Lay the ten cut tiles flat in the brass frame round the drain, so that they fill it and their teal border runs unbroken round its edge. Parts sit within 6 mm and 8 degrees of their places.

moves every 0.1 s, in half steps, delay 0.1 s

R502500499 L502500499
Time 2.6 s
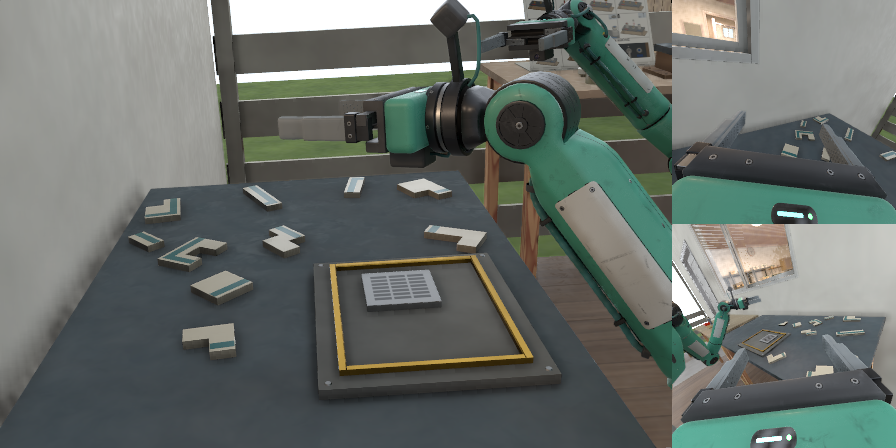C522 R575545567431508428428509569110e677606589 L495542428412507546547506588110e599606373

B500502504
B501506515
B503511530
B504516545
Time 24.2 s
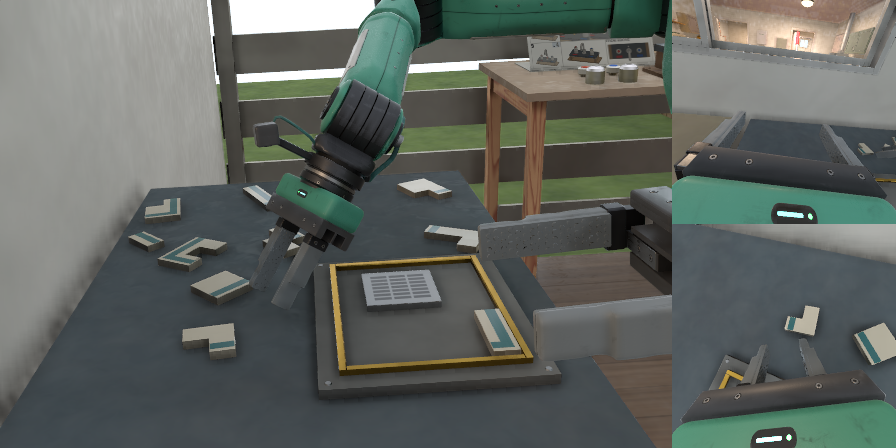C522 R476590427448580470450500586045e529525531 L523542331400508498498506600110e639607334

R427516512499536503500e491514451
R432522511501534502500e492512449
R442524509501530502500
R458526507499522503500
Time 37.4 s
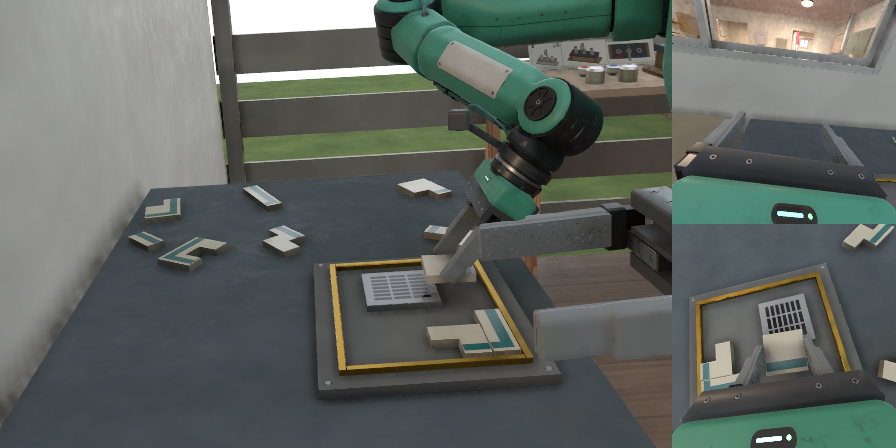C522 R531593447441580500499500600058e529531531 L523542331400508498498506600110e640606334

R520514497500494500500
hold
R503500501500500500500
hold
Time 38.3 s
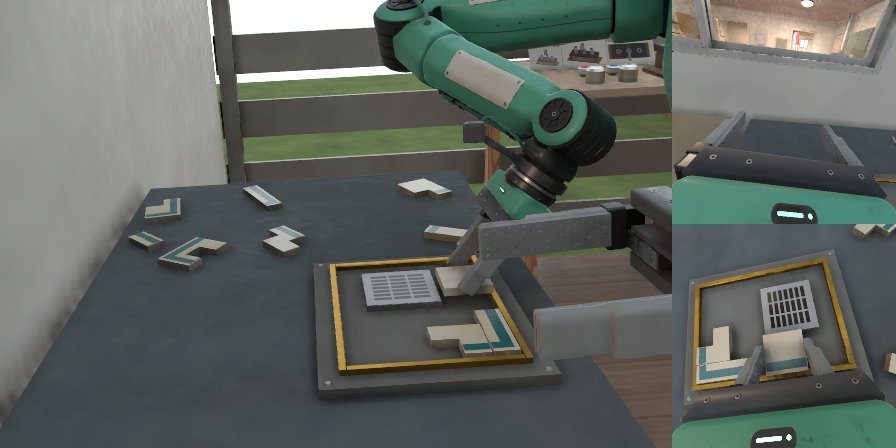C522 R534597446441581498496500600058e529533529 L523542331400508498498506600110e640606334

R501510502
R498506501
R498506501
R503508501
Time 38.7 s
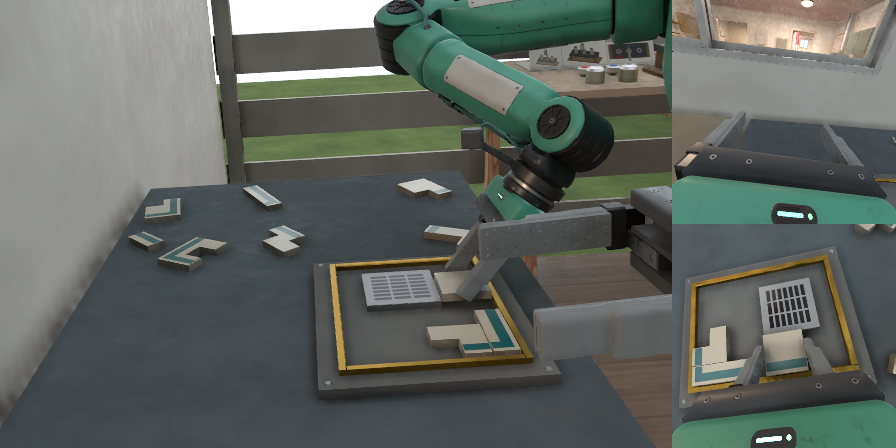C522 R534598446441581498496500600058e529534530 L523542331400508498498506600110e640606334

R503510501
R503508501
hold
hold
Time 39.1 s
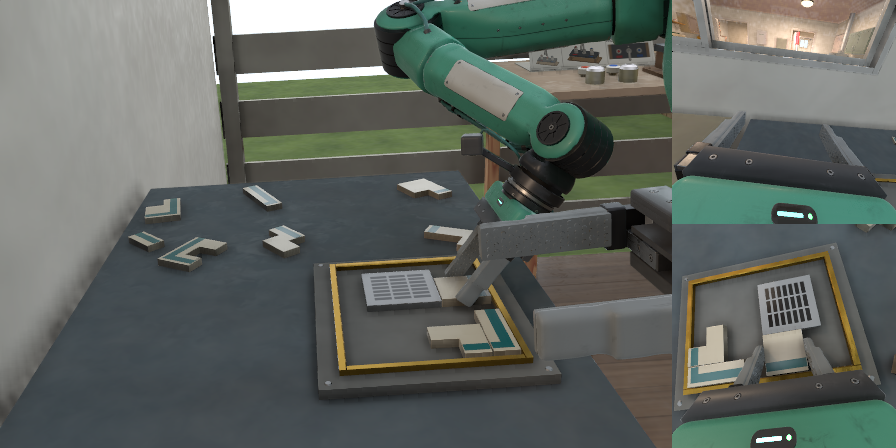C522 R534600446441581498496500600058e529535529 L523542331400508498498506600110e640606334

hold
R503502501500500500517
hold
hold
hold
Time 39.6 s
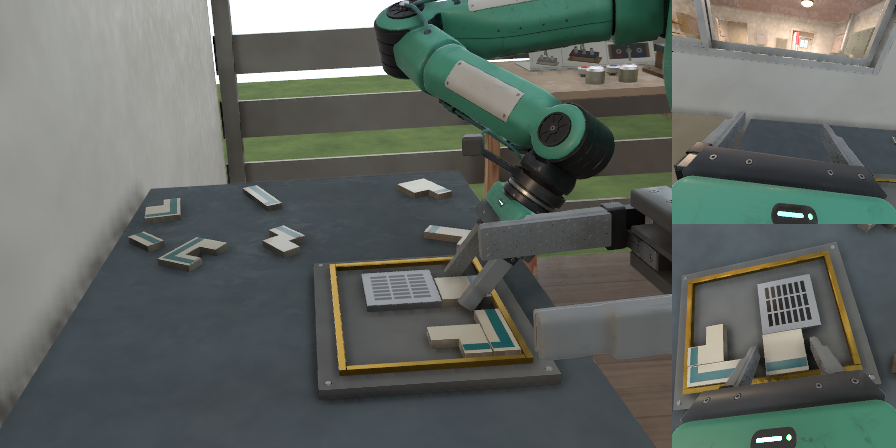C522 R534600446441581498496499600075e529535529 L523542331400508498498506600110e640606334

R501494502
R501478502
R496464505
R480460513500496500500
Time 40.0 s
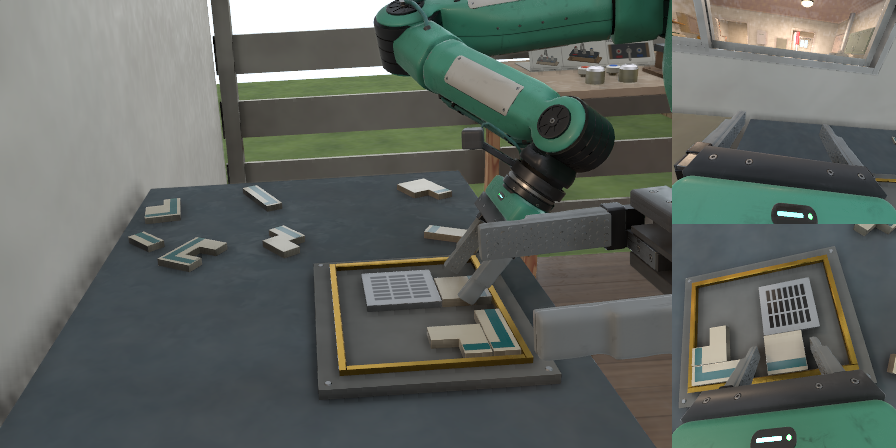C522 R534597446441581498496500600075e529534530 L523542331400508498498506600110e640606334

R460464522500492500500e509456549
R441478534499488503500e517460569
R427488542499486503500e525468583
R417494548500484500500e532470586
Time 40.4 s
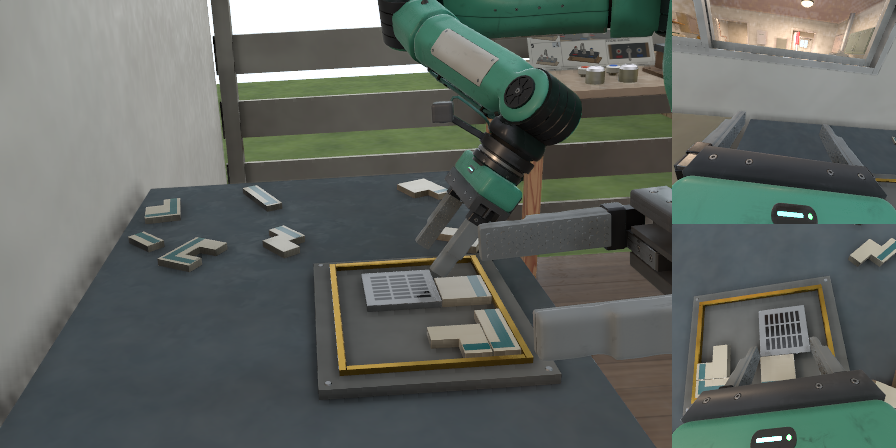C522 R524591451441580494489500599075e531527539 L523542331400508498498506600110e640606334

R413494549500482500500e536472581
R411494550498482501500e537478571
R411494550498482501500
R409494551499482503500
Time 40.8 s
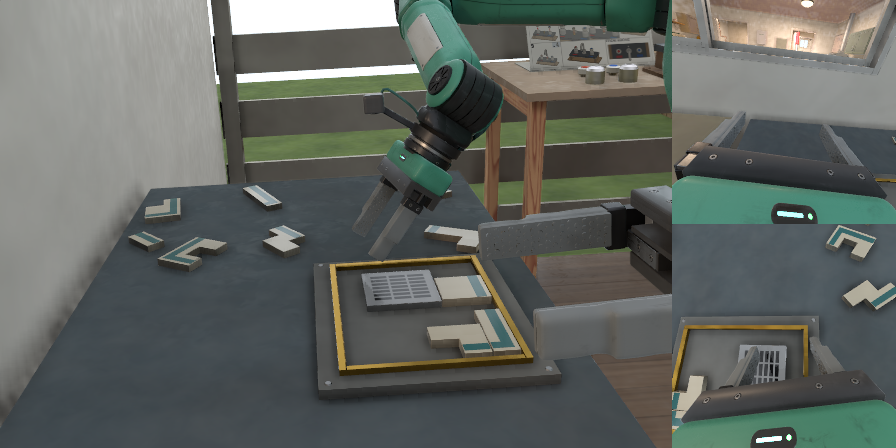C522 R504589461442580486477500597075e538521556 L523542331400507498498506600110e640606334

R411496550499482503500e529486543
R411498550499482503500e525486536
R411498550500482500500e518488526 Le497502499
R411500550500484500500e514490519
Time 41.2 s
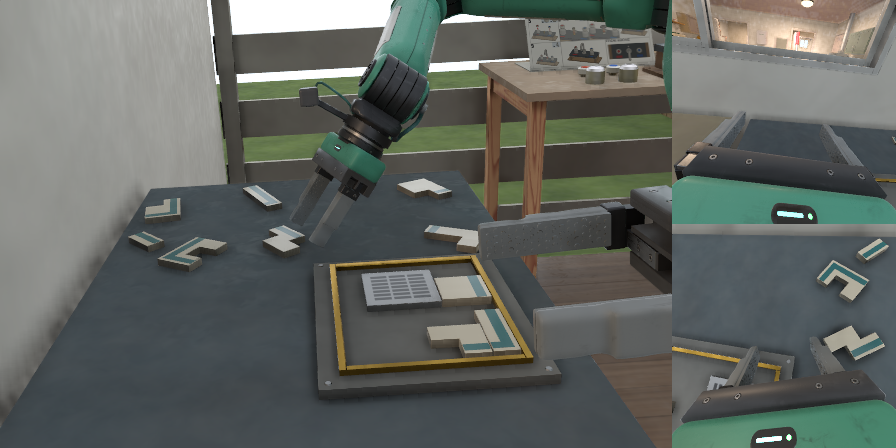C522 R482589473444580478462500593075e545517568 L523542332400507498498506600110e640606334

R410500548498484501500e509490511
R410498548499482503500
R411502550499482503500
R411504550501482502500
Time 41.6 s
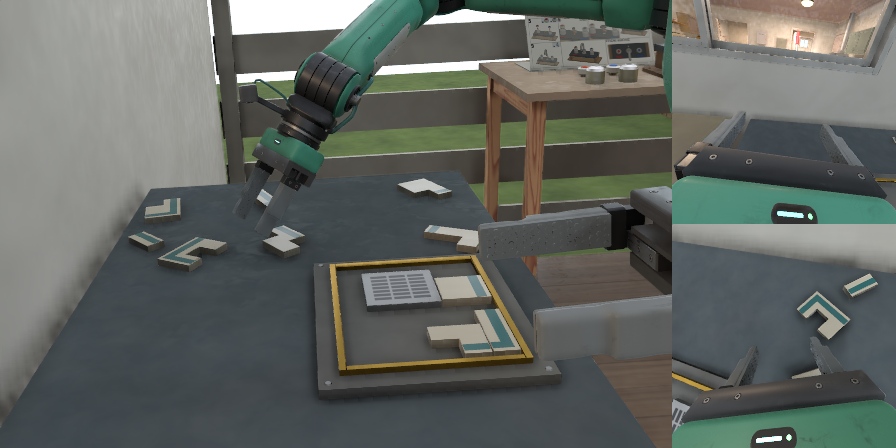C522 R465589482447580471452500588075e546516569 L523542331400508498498506600110e639607334

R411504550501482502500
R410504548499482503500
R410506548499482503500
R411512550501482502500
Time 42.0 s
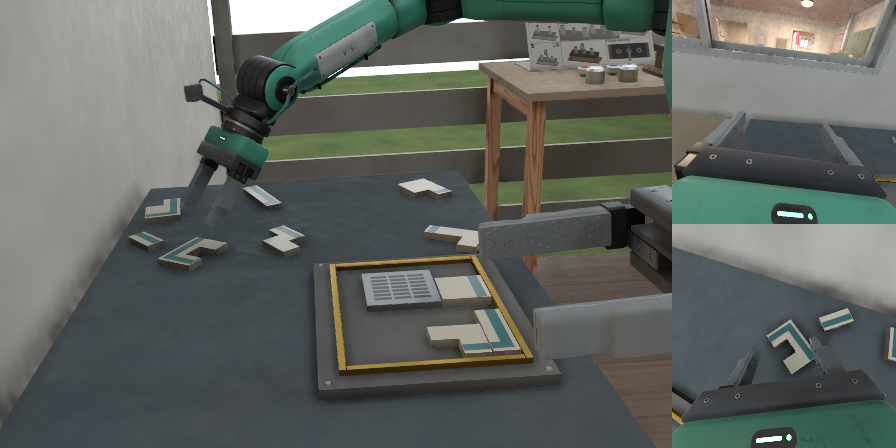C522 R443590493451579463440500580075e543522565 L523542332400508498498506600110e639607334

R413518549501482502500
R423524542501484502500
R436526534499488503500
R456524524499492503500
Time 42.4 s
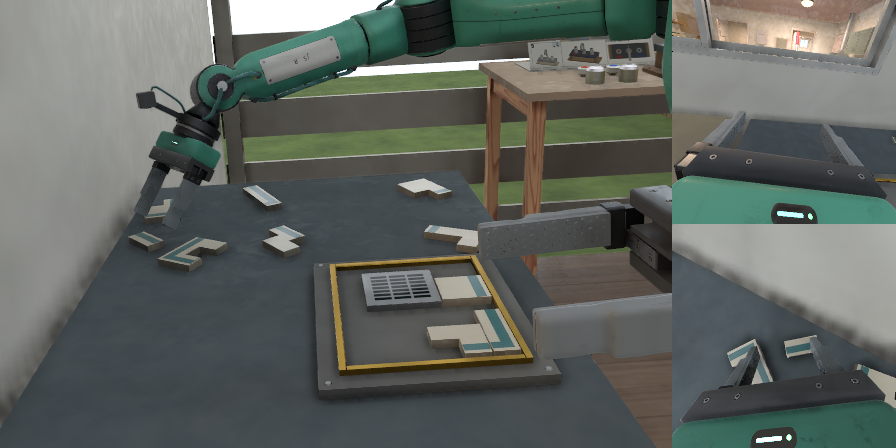C522 R426594502456579458431500572075e537534553 L522542332400508498498506600110e639607334

R474520516500494500500
R490510506
R498504501
hold
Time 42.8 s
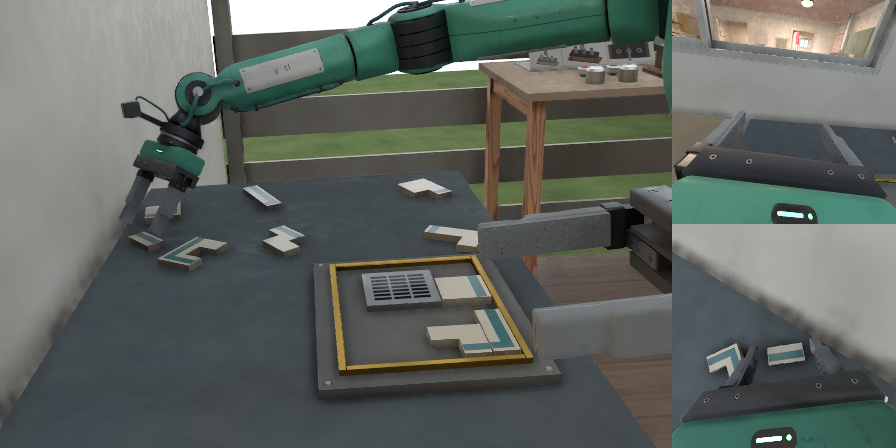C522 R422597504457579456429500570075e535537548 L523542331400508498498506600110e639607334

hold
R502510499501502502500
R504522500
R504528500
R501522502
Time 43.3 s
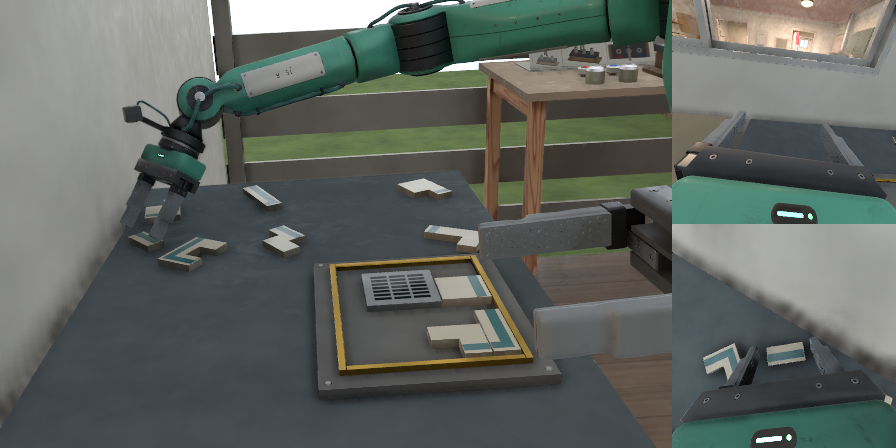C522 R423600504456579457430500571075e535539548 L523542332400508498498506600110e639607334

R502514499
hold
hold
hold
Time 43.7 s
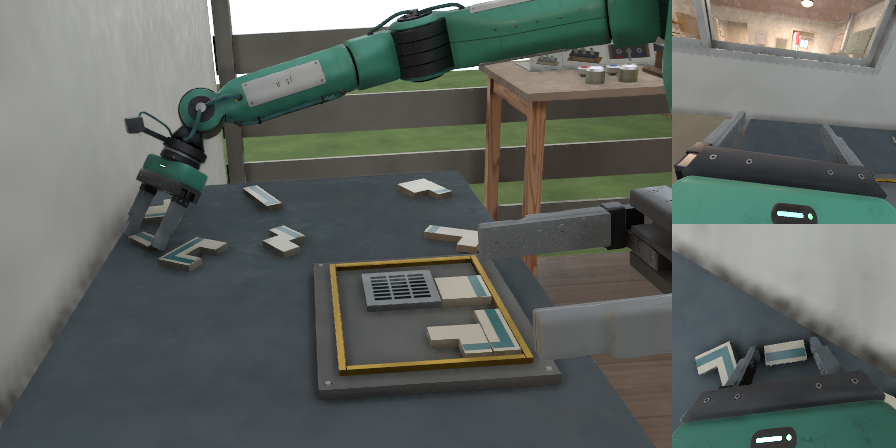C522 R422603504456579457430500571075e535540547 L523542332400508498498506600110e639607334

R501500502500500500472
hold
hold
hold
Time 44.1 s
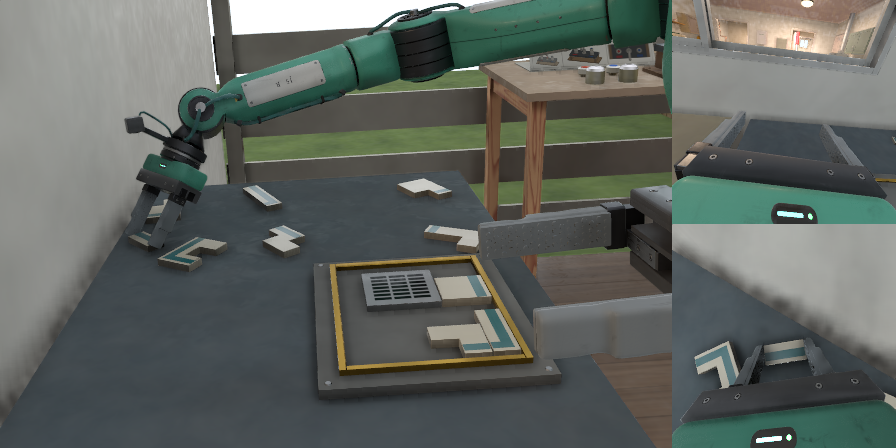C522 R422603504456579457430500571058e535540547 L523542332400508498498506600110e639607334

R502490499
R502474499
R511462495500498500500
R530456488500492500500
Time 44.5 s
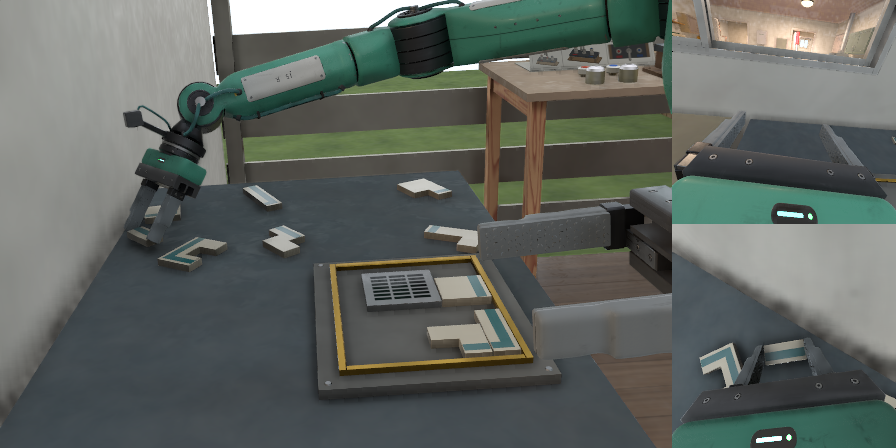C522 R422600504456579457430500571057e535539547 L523542331400508498498506600110e639607334

R554456477500486500500
R573462467500482500500
R588472460500476500500e532472560
R597482455499474498500e533478555
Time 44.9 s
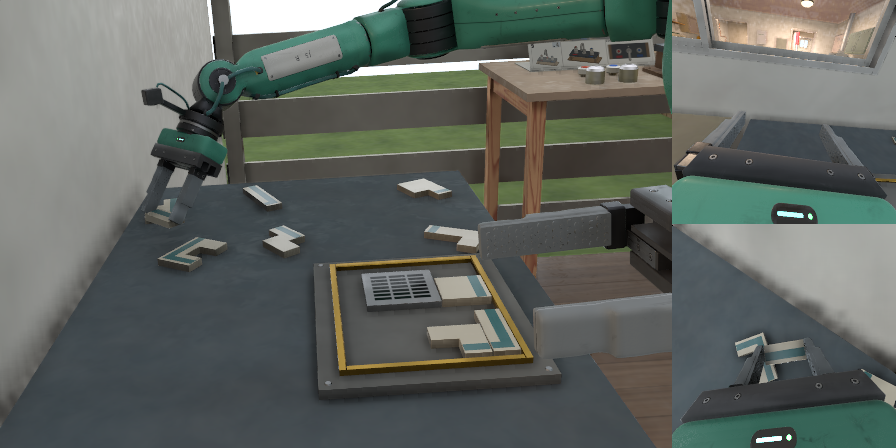C522 R434591499460579453423499563057e539533558 L523542332400507498498506600110e639607334

R602488452499472498500e532486548
R605494452499472498500e531496542
R603496454499472498500e526494535
R602496452498472501500
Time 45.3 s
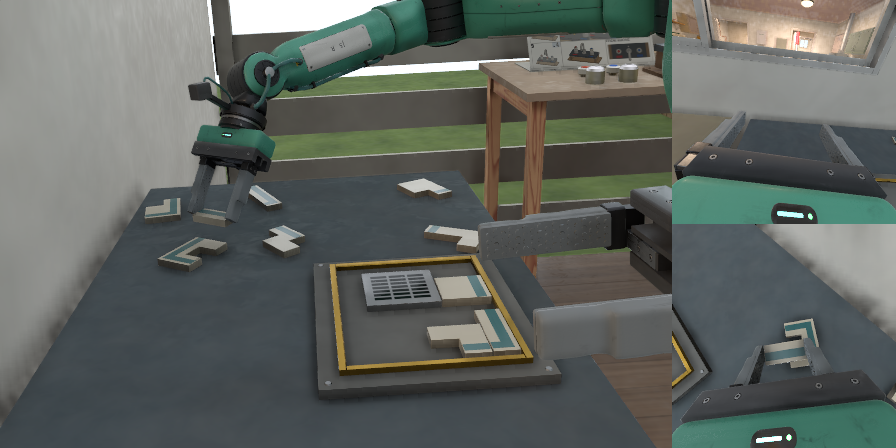C522 R456589489471579446412499547057e546530569 L523542331400507498498506600110e640607334

R604500451500472500500
R602502452499472498500
R602504452499472498500
R602506452500472500500
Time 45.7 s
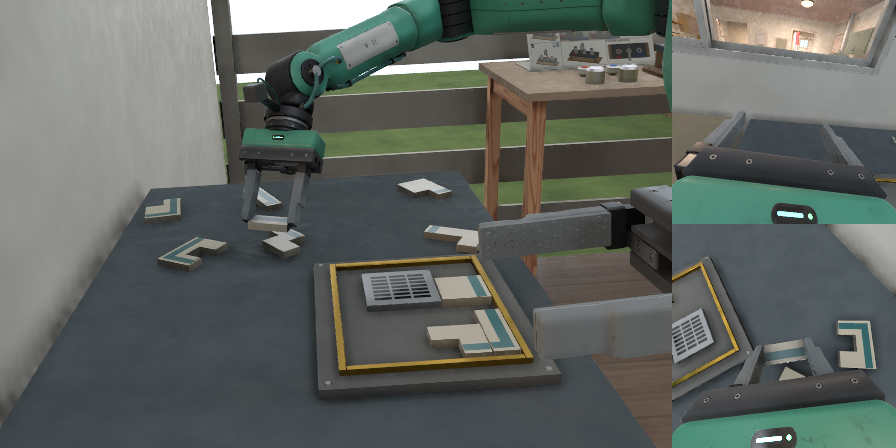C522 R477589479482579441404499528057e551529575 L523542332400508498498506600110e640606334

R602506452500472500500
R604508451499472498500e506502506
R597514455499474498500
R586520461500476500500
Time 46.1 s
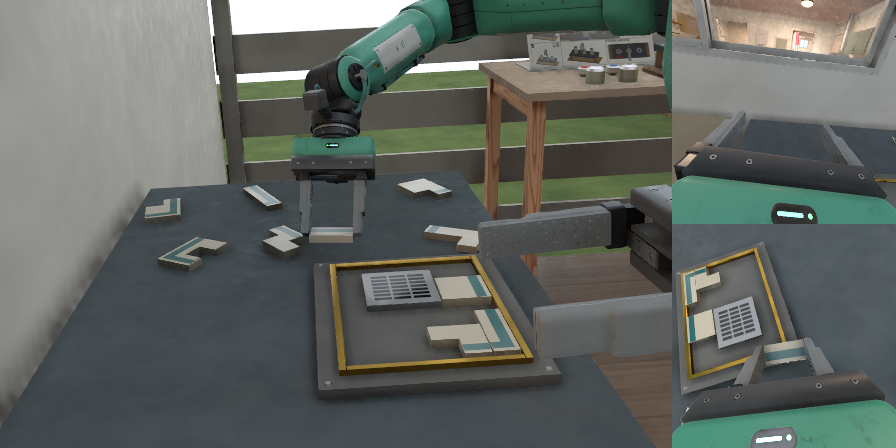C522 R498590469494579439400499509057e553529578 L523542332400507498498506600110e640606334

R570524469500482500500
R547524478500486500500
R528518488
R513510494
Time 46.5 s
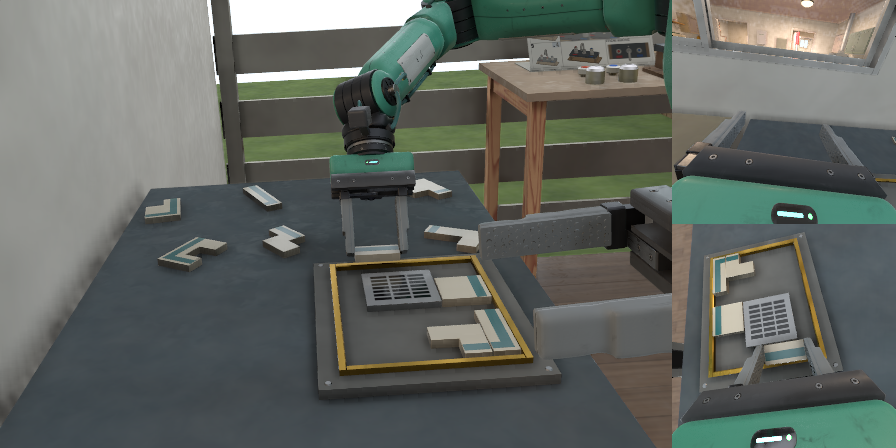C522 R511595464502579439400499496057e553532577 L523542332400508498498506600110e640606334

hold
hold
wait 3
R502502499
R501504497
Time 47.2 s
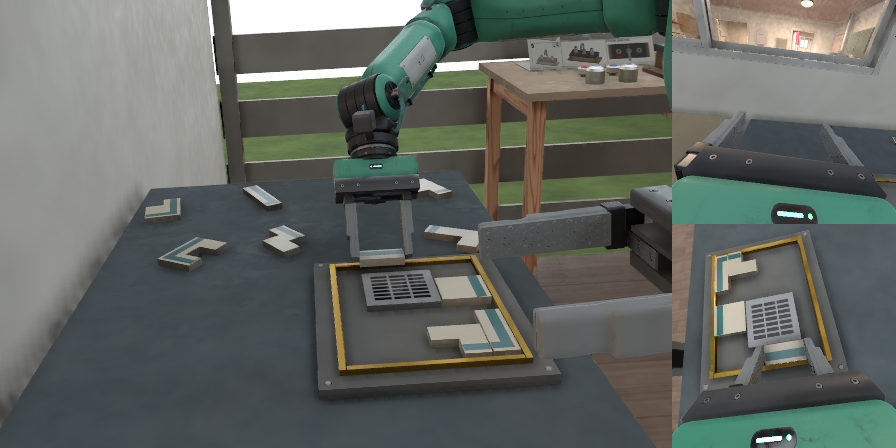C522 R512596463502579439400499496057e552533577 L523542332400508498498506600110e640606334

R502508499e496496498
R503510501
R503508498
R502506496
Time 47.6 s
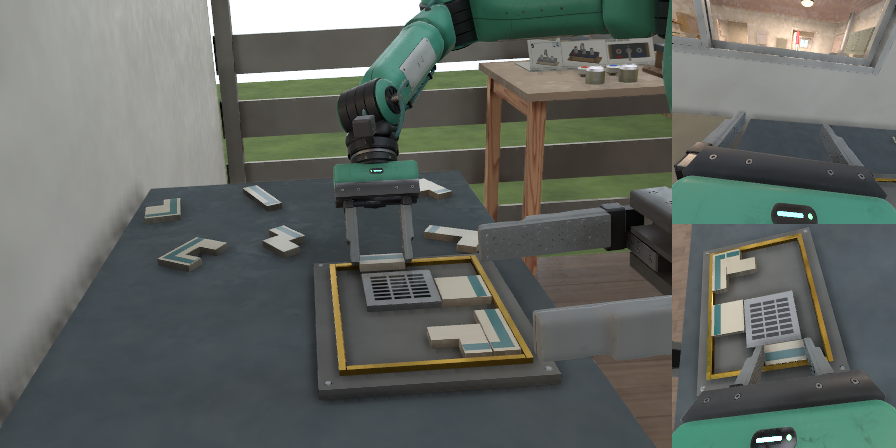C522 R512598463502579439400499496057e552533576 L523542332400508498498506600110e639607334

R502508499
R501508502
R501508502
R503508501
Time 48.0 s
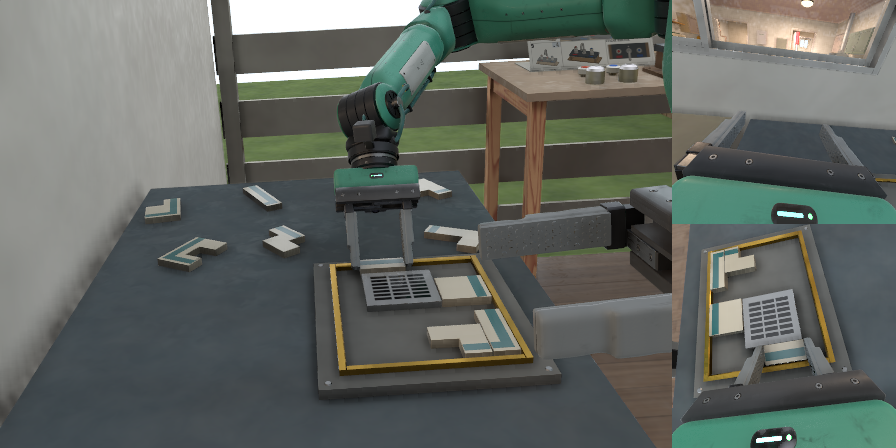C522 R512599463502579439400499496057e552533576 L523542332400508498498506600110e639607334

hold
R502502499
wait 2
R501502502500500500518
hold
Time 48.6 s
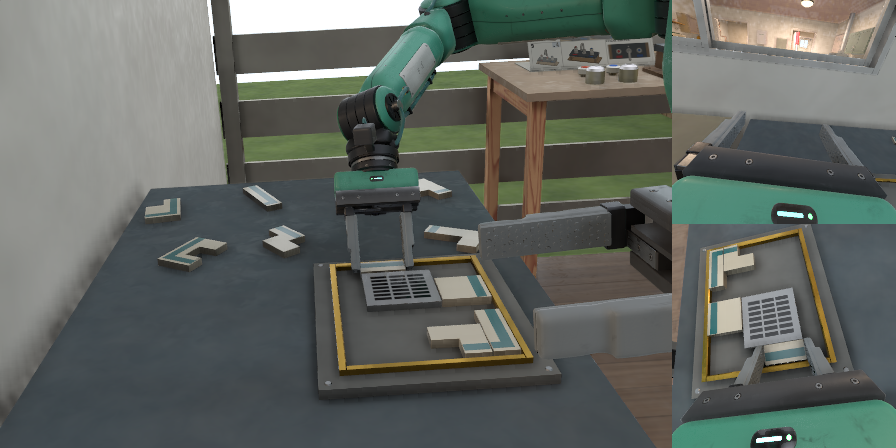C522 R512600462502579439400500496057e552534576 L523542332400508498498506600110e639607334

hold
hold
R502498499
R502486499
R501470502
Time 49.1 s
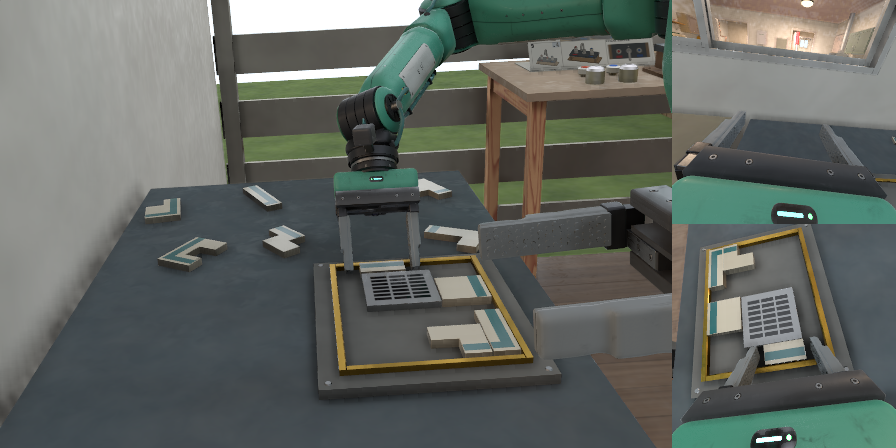C522 R512600463502579439400500496075e552534576 L523542332400508498498506600110e639607334

R490460511500506500500
R474458523500512500500
R453468538500520500500
R438484552500526500500
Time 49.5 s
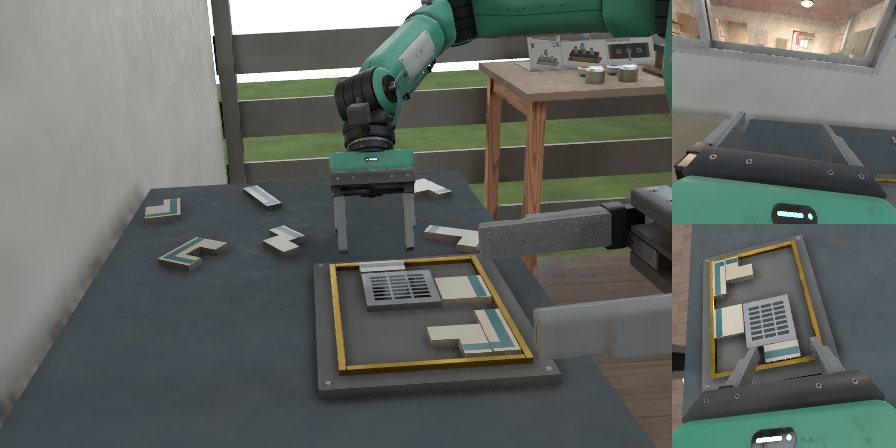C522 R509593465500579439400500500075e553530578 L523542332400508498498506600110e639607334

R429494560500532500500
R422494564500536500500e514484515
R419492566500536500500
R418494569501536502500
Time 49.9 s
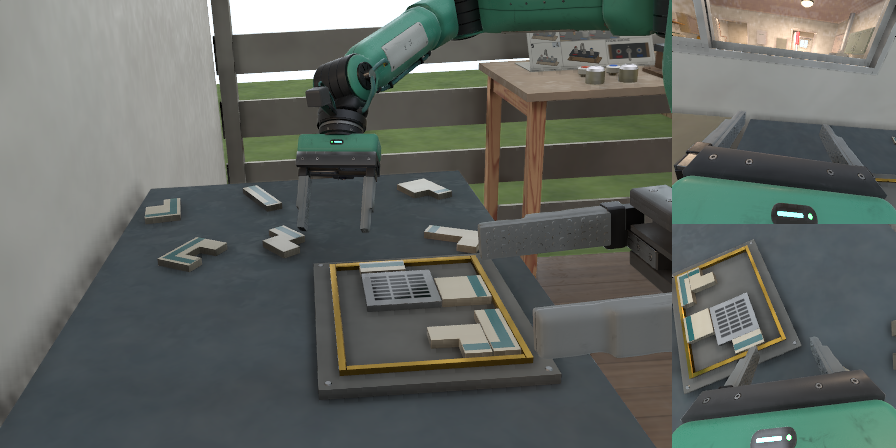C522 R494590477486579440403500523075e556528581 L523542332400508498498506600110e640606334

R420496568501536502500
R418496569501538502500
R417498567500538500500
R419500566500536500500
